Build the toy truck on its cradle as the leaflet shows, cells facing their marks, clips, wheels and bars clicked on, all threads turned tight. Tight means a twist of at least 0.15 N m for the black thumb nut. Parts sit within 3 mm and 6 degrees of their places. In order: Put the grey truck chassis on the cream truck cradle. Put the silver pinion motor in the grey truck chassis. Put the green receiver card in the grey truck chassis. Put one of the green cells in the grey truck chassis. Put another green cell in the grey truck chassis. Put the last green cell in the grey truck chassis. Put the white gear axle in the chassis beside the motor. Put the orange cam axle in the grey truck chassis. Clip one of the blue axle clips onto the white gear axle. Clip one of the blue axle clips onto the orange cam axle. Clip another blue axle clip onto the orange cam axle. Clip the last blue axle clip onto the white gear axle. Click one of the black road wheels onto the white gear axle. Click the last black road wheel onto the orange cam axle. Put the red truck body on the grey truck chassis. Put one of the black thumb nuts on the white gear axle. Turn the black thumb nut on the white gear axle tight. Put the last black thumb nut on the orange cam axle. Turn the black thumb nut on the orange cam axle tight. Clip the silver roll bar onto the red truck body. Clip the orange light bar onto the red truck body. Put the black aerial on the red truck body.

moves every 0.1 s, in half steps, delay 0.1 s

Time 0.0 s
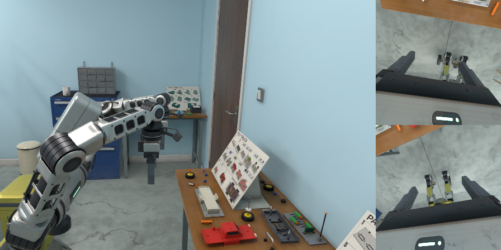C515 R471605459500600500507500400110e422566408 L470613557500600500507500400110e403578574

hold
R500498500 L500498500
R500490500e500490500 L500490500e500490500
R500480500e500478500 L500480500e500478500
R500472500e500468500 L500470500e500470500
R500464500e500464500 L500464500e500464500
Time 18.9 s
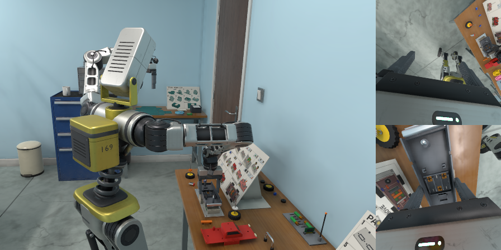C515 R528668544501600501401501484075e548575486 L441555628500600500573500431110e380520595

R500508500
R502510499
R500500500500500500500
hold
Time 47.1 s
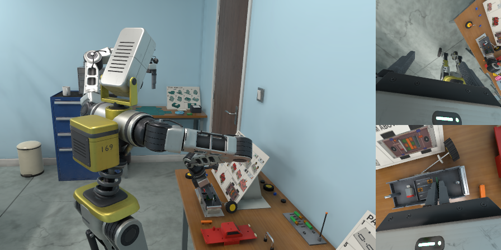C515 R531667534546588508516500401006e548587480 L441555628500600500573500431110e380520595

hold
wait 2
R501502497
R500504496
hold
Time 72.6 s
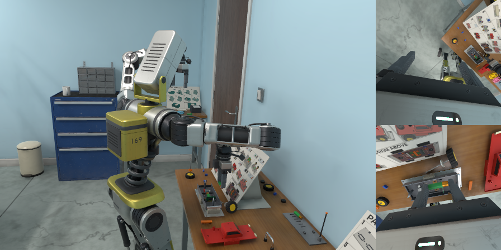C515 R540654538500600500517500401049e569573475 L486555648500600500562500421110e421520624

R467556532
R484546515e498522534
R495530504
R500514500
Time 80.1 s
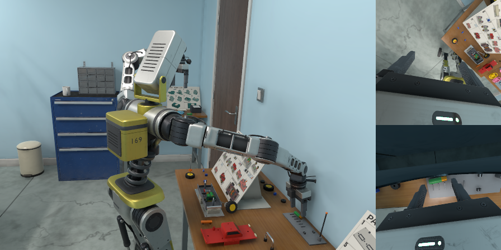C515 R628673518517598505528500404062e568586476 L486555648500600500562500421110e421520624

R503522500
R500512500
hold
hold
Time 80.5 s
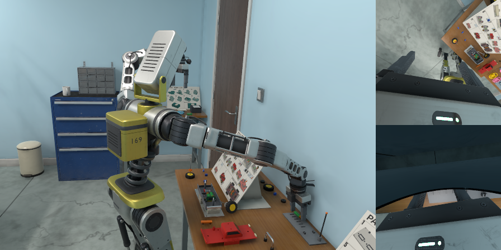C515 R629678518517598505528500404062e568589479 L486555648500600500562500421110e421520624

hold
R500500500500500500460
R500500500500500500460
R500500500500500500460
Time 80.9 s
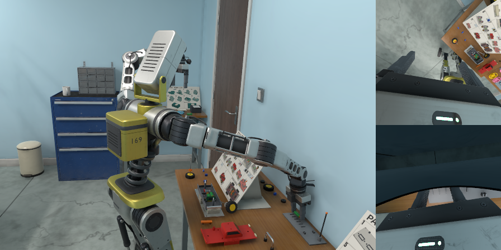C515 R629678518517598505528500404049e568589479 L486555648500600500562500421110e421520624

R500500500500500500490
R501500502500500500490
R501500502500500500490
R500500500
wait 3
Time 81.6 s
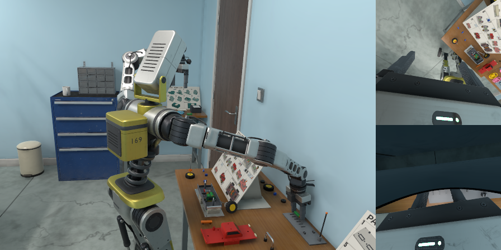C515 R629678518517598505528500404049e568589479 L486555648500600500562500421110e421520624

hold
R499484498
R496466498
R483442498
R469422496500502503500
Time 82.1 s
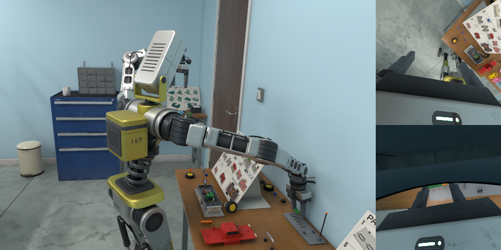C515 R628673518517598505528500404049e568587476 L486555648500600500562500421110e421520624

R462408493e494438445
R457404492498502504500
R448406494499502506500
R439412495499502506500
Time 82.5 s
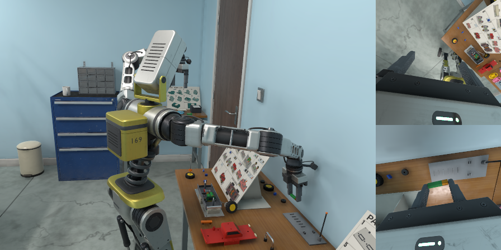C515 R619652517516599504526500404049e567574464 L486555648500600500562500421110e421520624

R428422497498502507500
R419432498498504507500
R408446501498504507500
R400462503498504507500
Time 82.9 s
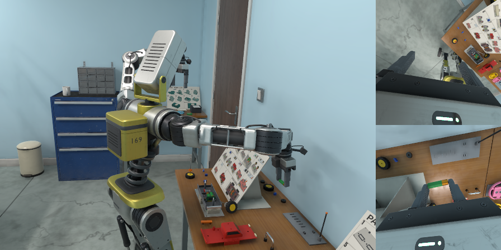C515 R603636516512599503524500403049e563569453 L486555648500600500562500421110e421520624

R396478508499504508500
R394492515499504508500
R394508522
R396522528499502506500e508496514
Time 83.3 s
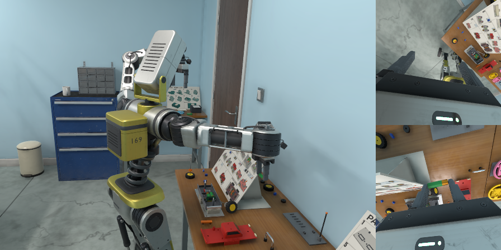C515 R580632518508600502521500402049e559568447 L486555648500600500562500421110e421520624

R400532533499502506500
R408540537499502506500
R412548539
R414552539500502503500
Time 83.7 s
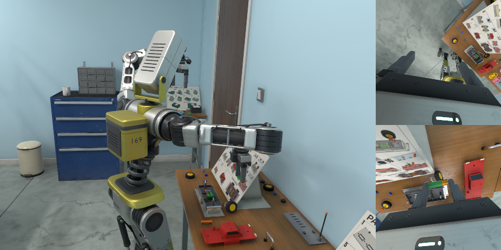C515 R558640526505600501520500402049e563568454 L486555648500600500562500421110e421520624

R416554541500502503500
R420556543e526520588
R420558543500502503500
R423558540501502504500
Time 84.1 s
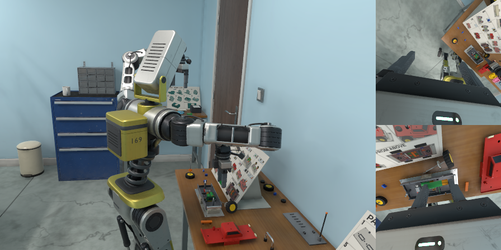C515 R542650533504600500519500402049e569572472 L486555648500600500562500421110e421520624

R429556535
R442550529501502502500
R463538520500502503500
R483526510
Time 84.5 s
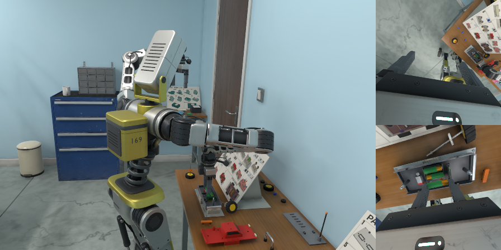C515 R526663541502600500517500402049e569582491 L486555648500600500562500421110e421520624

R494514502501500502500
hold
hold
hold
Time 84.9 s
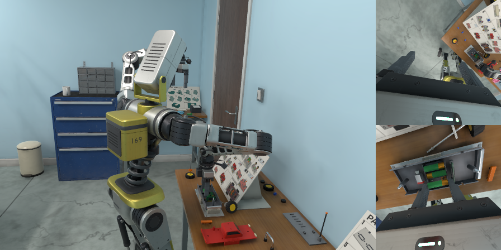C515 R524666542500600500517500401049e569585493 L486555648500600500562500421110e421520624

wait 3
R501500502
R500502503
R500506503
R501508502
R500510500
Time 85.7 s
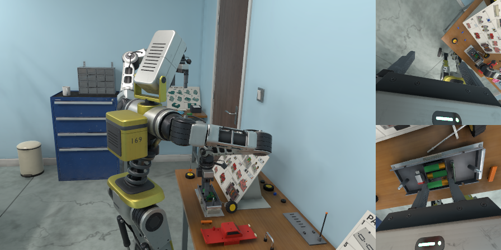C515 R524667543501600500517500401049e569585493 L486555648500600500562500421110e421520624

R500510500
R500508500
R500508500
R500510500
